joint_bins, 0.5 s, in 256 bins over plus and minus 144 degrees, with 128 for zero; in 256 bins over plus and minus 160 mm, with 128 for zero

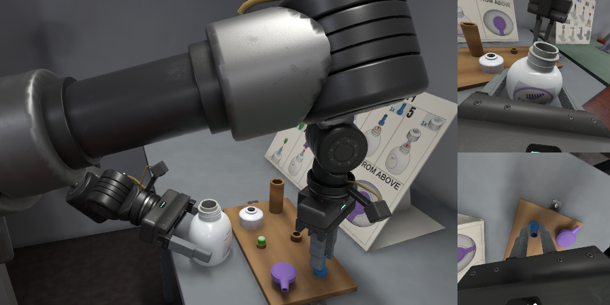R joints 109 31 -126 95 -62 13 -136, 556 -287 48, 0 0 -100, -95 -31 0, 25. L joints 41 13 -94 116 33 -48 -151, 439 -135 38, 63 -74 -26, -76 -65 0, 91. Torso joints 703. Base. Camera 145 -658 500, 48 76 -44, 85 -53 -1

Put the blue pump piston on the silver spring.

128 128 128 128 128 128 128 21 128 128 128 128 128 128 128 190 128 128 128 128
